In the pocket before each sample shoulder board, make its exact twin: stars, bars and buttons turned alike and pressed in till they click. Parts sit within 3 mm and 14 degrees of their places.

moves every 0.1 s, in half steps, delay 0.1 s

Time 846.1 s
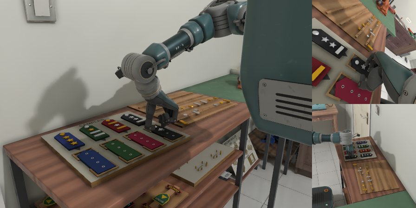C518 R500574417491599492570512570018t517524606i517570608m507544574r490541565l479539560e551492441

R499516497
R499516497r500500501
hold
Ri499502503
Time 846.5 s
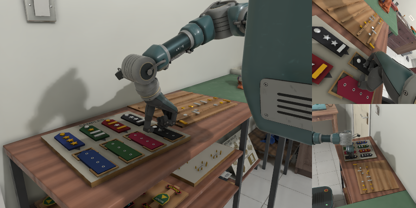C518 R500575417490599491570513570017t517524606i517568605m507544574r490540566l479539560e550493441

Ri499502504
R498510496
R498504496t500498500i499504505
R498496496i499505505
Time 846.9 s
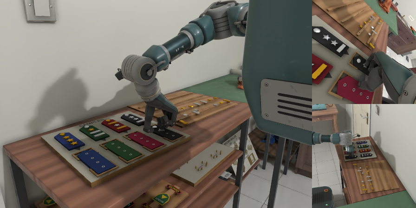C518 R500575417491599491570513570017t517524606i517569606m507544574r490541566l479539560e550494441

R499490497t500499500i499505504
R501490498
R503488499
R503484499i500499498
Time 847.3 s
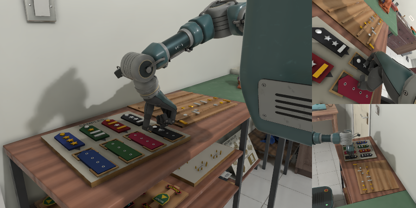C518 R499574417491599490570514570021t517523606i516574610m507544574r490541566l479539560e551493441

R510480506i501498498
R522480518
R536484536503500499500i500499499
R550488552504502498500
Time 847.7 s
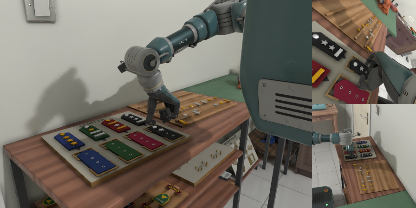C518 R503570420490599490570514570020t517523606i517572608m507544574r490541566l479539560e554490442

R562492564
R569496571502502497500
R572498575505500496500e582486515
R570498574505500496500
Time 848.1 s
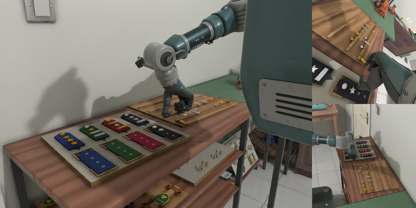C518 R516569434492599492571511569020t517523606i517571608m507544574r490541566l479539560e569488447

R570498574505500496500
R572500575503502495500
R572500575505502496500
R572498575505502496500
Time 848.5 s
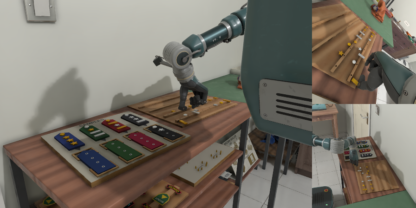C518 R531569451495600495572508569020t517523606i517571608m507544574r490541566l479539560e587486448

R570500574505500496500
R570504574e567500490
R570506574504500498500e561506488
R572510575505502496500e567522487
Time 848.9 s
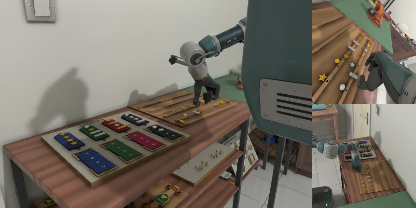C518 R546570467497600497572505569020t517523606i517571608m507544574r490541566l479539560e602487447

R569512571505502496500e555526487
R562514564e542520488
R547512550504500498500e531516491
R534510533e523520493
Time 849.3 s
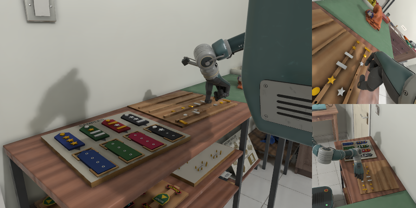C518 R560572482499600499573502569020t517523606i517571608m507544574r490541566l479539560e614491444

R519508519e511518497
Re506512499
R501500498
hold
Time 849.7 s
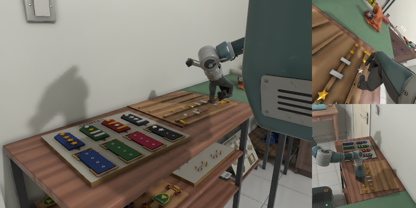C518 R563574485500600499572501569020t517523606i517571608m507544574r490541566l479539560e617494443

hold
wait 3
R501508498501496498500t501504500i501495500
R502518501501494498500
R503518499t500504500i500495500
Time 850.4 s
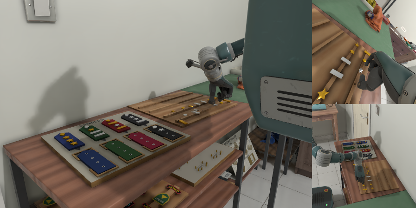C518 R563575486500600500571500570017t517525606i517569608m507544574r490541566l479539560e617494444

R501512498500498500500i500495500
Rt500502500i501495500
R499500497t500502500i501495500
Rt500503500i500495500
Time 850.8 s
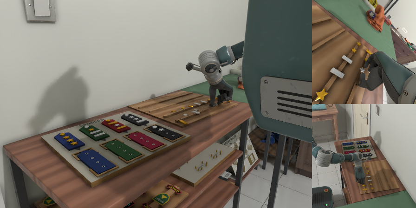C518 R564577486500600500570500571010t517528607i518563608m507544574r490541566l479539560e617495444

Rt500503500i500495500
Rt500503500i500495500
Rt500504500i500495500
Rt500504500i501495500
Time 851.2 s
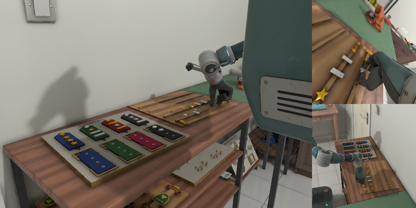C518 R563577486500600500570500571003t517532607i518557608m507544574r490541566l479539560e617495444

Rt500504500i500499500
Rt501501498i501497498
Rt501503497i501495496m500500498r500500498l500500498
Rt501504497i501494496m500500497r500500497
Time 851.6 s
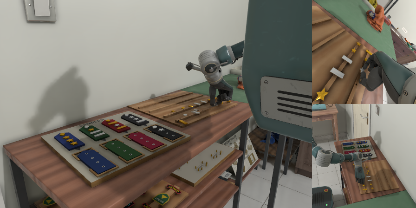C518 R563577486500600500570500571002t517533607i519556609m507544574r490541566l479539560e617495444

R499494497m500500497l501500497
R499490497m500500497r500500497
R499484494m500500497r500500497l501501497
R495478490m500500497
